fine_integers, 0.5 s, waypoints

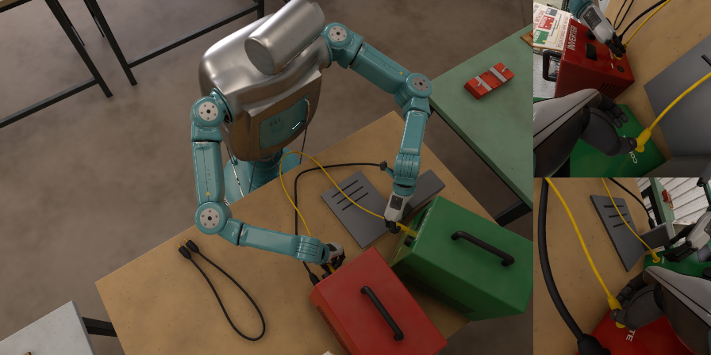R 608 -154 68, 37 -16 -92, 0 99 -17, 10, tips 15 35 124, 20 61 125, 4 59 125. L 623 108 120, 31 29 -91, -42 90 14, 30, tips 15 -24 125, 21 -69 125, 4 -70 125. Base. Camera 710 -458 1334, -35 23 -91, 58 82 -1
60815,-15449,6828,-527,27529,-2378,1026,1522,3463,12352,1982,6085,12508,420,5893,12479,62286,10817,11966,-5564,26959,3130,3027,1492,-2423,12458,2080,-6938,12503,381,-6962,12534,0,0,0

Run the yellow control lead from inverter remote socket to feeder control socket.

62512,-16026,6957,-502,27495,-2397,0,1769,6525,10929,2016,3802,11502,491,4687,11972,62348,10814,11916,-5563,26967,3128,3000,1492,-2378,12480,2076,-6930,12505,384,-6881,12529,-10,12,2
